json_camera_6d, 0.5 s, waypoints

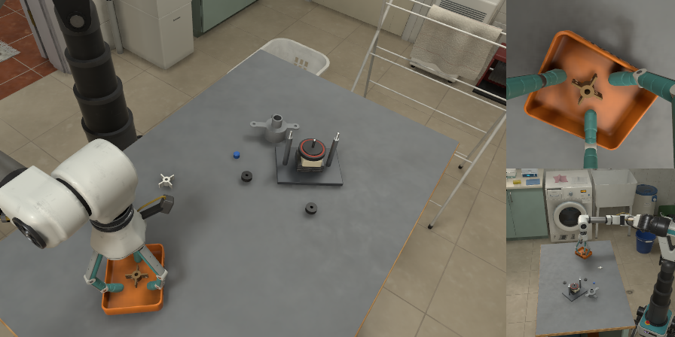R -212 198 720, -6 64 76, 9 77 -64, 53, tips 0 -38 199, 26 15 199, -27 15 199. Base. Camera 706, 7 -64 -76
{"arm": {"position": [-0.212, 0.198, 0.720], "rotation": [0.994, -0.028, 0.105, 0.089, 0.766, -0.637], "gripper": 0.053, "thumb": [0.000, -0.038, 0.199], "index": [0.026, 0.015, 0.199], "middle": [-0.027, 0.015, 0.199]}, "base": [0.000, 0.000, 0.000]}

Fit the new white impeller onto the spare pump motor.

{"arm": {"position": [-0.204, 0.127, 0.725], "rotation": [0.994, -0.028, 0.105, 0.089, 0.766, -0.637], "gripper": 0.049, "thumb": [0.000, -0.032, 0.199], "index": [0.027, 0.015, 0.199], "middle": [-0.027, 0.016, 0.199]}, "base": [0.000, 0.000, -0.001]}
